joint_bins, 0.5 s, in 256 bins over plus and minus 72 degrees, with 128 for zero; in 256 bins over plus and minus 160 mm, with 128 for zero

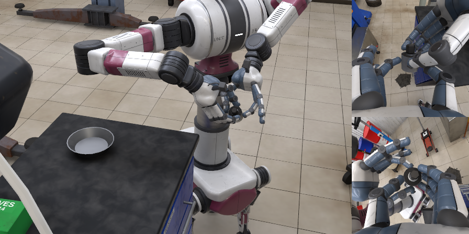R joints 104 77 87 109 128 59 -88, 508 -261 161, 27 71 -65, 49 -68 -54, 35, tips 0 -22 144, 23 25 146, 0 31 151, -23 25 147. L joints 132 -7 57 101 42 23 15, 505 -244 153, 50 -68 -54, -81 -58 -2, 40, tips 0 30 145, 23 -78 145, 0 -28 146, -23 -78 145. Torso joints 258. Camera 1372 -939 824, -74 41 -54, 49 87 0

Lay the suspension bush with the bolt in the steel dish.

128 128 128 128 128 128 128 41 128 128 128 128 128 128 128 128 128 128 128 128 128 128 128 128 128 128 128 122 128 135 128 128 110 116 128 122 128 128 110 116 128
